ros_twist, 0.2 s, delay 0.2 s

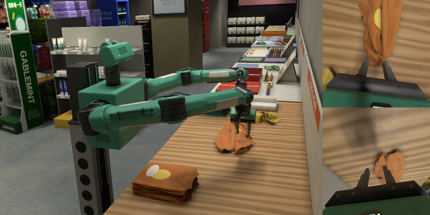R 681 88 140, -1 35 -94, -100 -2 0, 40. L 606 519 112, -1 -38 -93, -100 -1 1, 40. Base. Camera 847 -1387 727, -35 89 -30, 94 35 -5

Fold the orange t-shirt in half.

right_twist: {linear: {x: 0.012, y: 0.070, z: -0.021}, angular: {x: 0.00, y: 0.00, z: 0.00}}
right_gripper: {position: 0.040}
left_twist: {linear: {x: 0.064, y: -0.052, z: 0.014}, angular: {x: 0.00, y: 0.00, z: 0.00}}
left_gripper: {position: 0.040}
cmd_vel: {linear: {x: 0.000, y: 0.000}, angular: {z: 0.00}}
